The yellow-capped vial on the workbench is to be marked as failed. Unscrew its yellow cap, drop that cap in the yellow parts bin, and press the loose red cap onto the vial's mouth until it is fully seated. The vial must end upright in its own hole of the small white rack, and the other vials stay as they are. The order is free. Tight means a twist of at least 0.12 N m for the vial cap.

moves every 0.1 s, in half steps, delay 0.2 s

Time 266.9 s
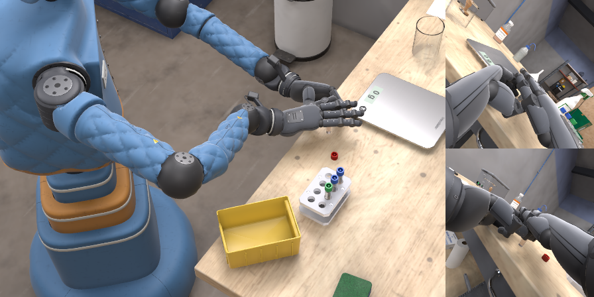C551 R540849540555583511584445501029t558603574i533644595m506653601r478644597e460794469 L542840540519509402402500481024t517473623i525433624m506433624r487460567e447820623

Rm500499501
Rm500499501
hold
Ri499493508m500498501
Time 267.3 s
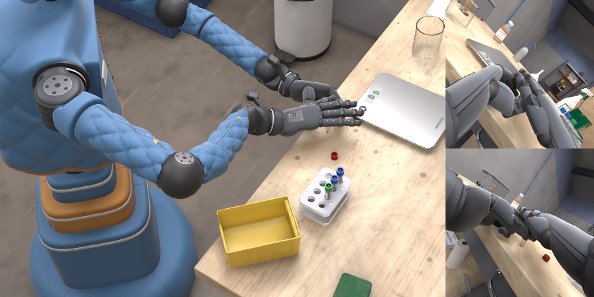C551 R540849540555583511583445501028t558603574i533643596m506653602r478644597e460794470 L542840541519509402402500481024t517473623i525433624m506433624r487460567e447820623

hold
R492550493i499493508
R493550492m500498502
hold
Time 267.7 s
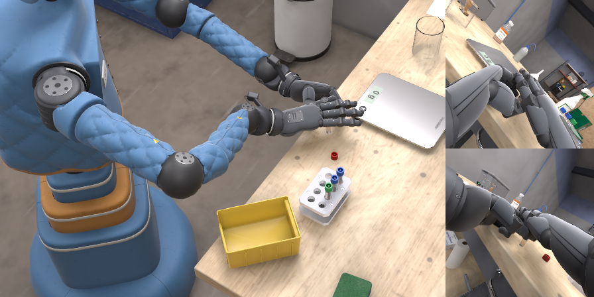C551 R540849540555583511583445501028t558603574i533643595m506651602r478644597e460794470 L542840541519509402402500481024t517473623i525433624m506433624r487460567e447820623

Rm500498502
hold
Ri499491510
Rm500500501 Lt500497500i500502500m500502500
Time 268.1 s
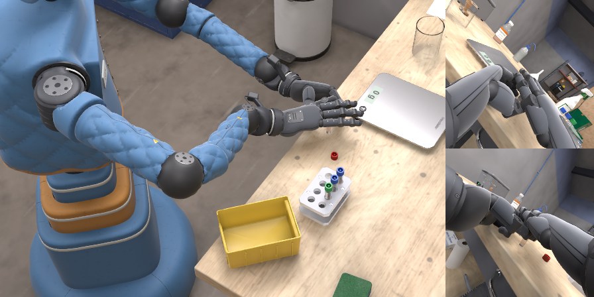C551 R540849540555583511583445501027t558603574i533644595m506650603r478644597e460794469 L542840541519509402402500481024t517473623i525433624m506433624r487460567e447820623

R492552493501500511500 Lt500495500i500504500m500504500
R491552496504500511500 Li500505500m500504500
R491554496504502511500m500500501 Lt500496500i500505500m500505500
R491556496503502510500m500501500 Lt500496500i500505500m500504500
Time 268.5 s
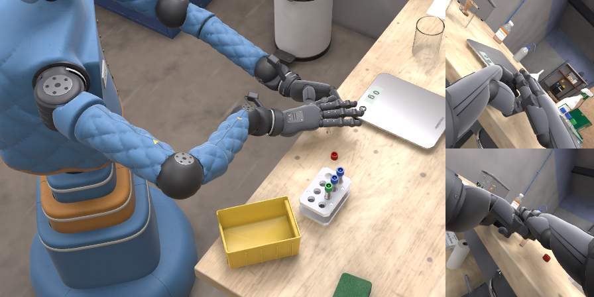C551 R540849540554583513584445500028t558603574i533643596m506652603r478644597e459794469 L542840541519509402402500481017t517469623i525436625m506436624r487460567e447820623

R489556497501500511500 Lt500496500i500505500m500505500
R490558494 Lt500501500i500501500m500501500
Lt501489497i500505498m500505498r500500499
Rm500496504 L500498500t503477491i499511496m500510495r500500497
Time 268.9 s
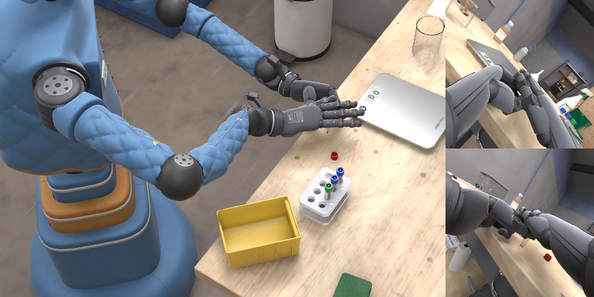C551 R540849541554583515584445499030t558603574i533643597m506655599r478644597e459795469 L542840541519509402402500481011t517467624i525440625m506440625r487460567e447820623

Rm500496504 Lt504469486i499516494m500514493
Rm500498502 Lm500514493r500500497
R490558494 Li499517494m500515493r500500497
Li499517493r500500497
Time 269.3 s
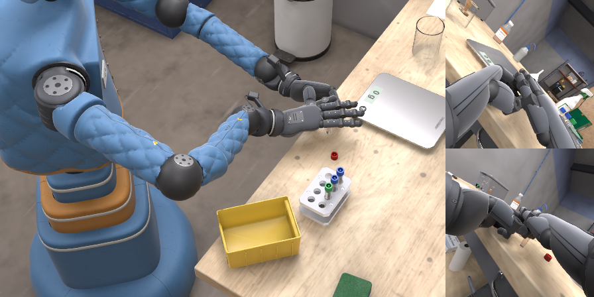C551 R540849541554582515584445499028t558603574i533643596m506652602r478644597e459795469 L541840541519509402402500481008t516465623i525440625m506441624r487460564e447820623

Lr500500497
R490558499504500511500
R491560500508500511500i499491509 Lr500499497
R491560500508500511500
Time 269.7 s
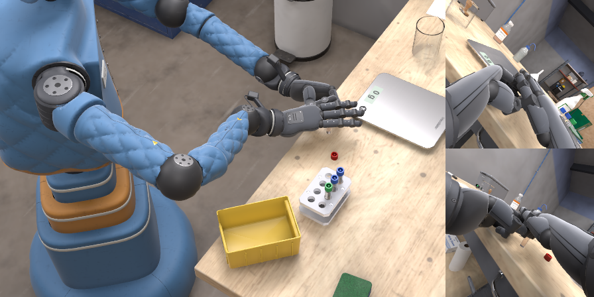C551 R540849541554582517584445498029t558603574i533643596m506653601r478644597e459795469 L541840541519509402402500481007t516465623i525441625m506441624r487460560e447820623

hold
R491560496501500511500i499492509 Lr500499499
hold
Ri499493508
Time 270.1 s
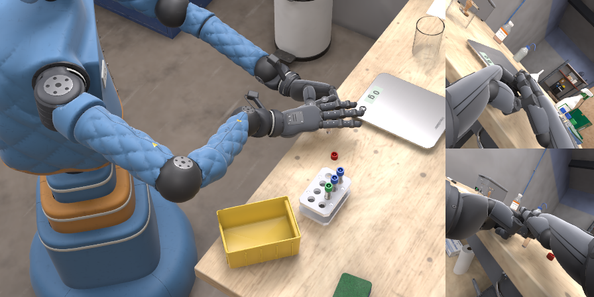C551 R540849542554581520584445496028t558603574i533641598m506654601r478644597e459796469 L541840541519509402402500481007t516465623i525441625m506441624r487459558e447820623

hold
Rm500493507
Ri499492509m500489511
hold
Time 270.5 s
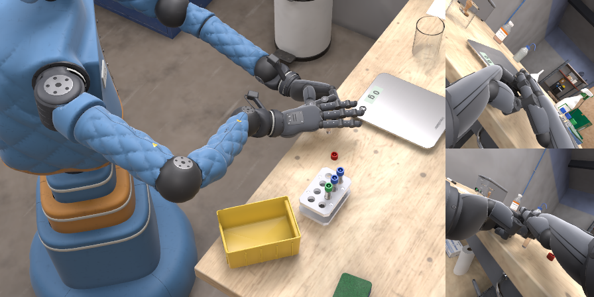C551 R540849542555581521583445495028t558603574i533643596m506652602r478644597e459796469 L541840541519509402402500481007t516465623i525441625m506441624r487458557e447820623

hold
hold
hold
hold
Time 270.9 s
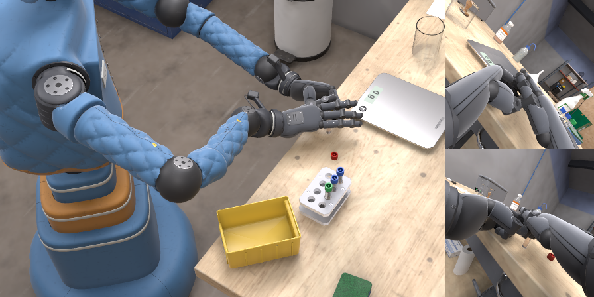C551 R540849542555581521583445495025t558603574i534644595m506645610r478644597e459796469 L542840541519509402402500481007t516465623i525441625m506441624r487458557e447820624

hold
hold
hold
Rm500509491
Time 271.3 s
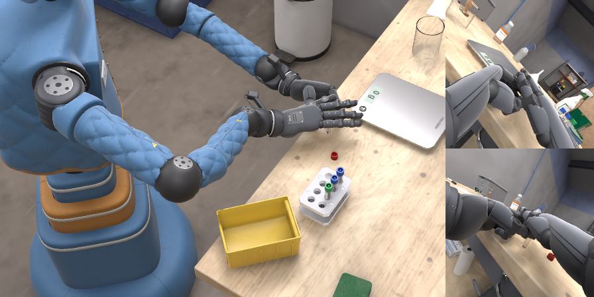C551 R540849542555581521583445495025t558603574i534644595m506644610r478644597e459796469 L541840541519509402402500481007t516465623i525441625m506441624r487458557e447820624

Rm500511489
Rm500510488
Rm500508489
Rm500505494
